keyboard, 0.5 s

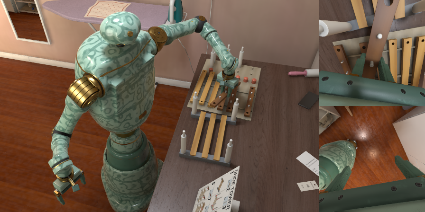R -413 1185 700, 0 100 0, -60 0 -80, 110. L 338 1165 1293, 2 100 -1, -74 2 68, 31. Base. Camera 1305, -2 70 72, 100 3 0

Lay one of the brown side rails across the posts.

L> a82 r64 s99 e21 x10
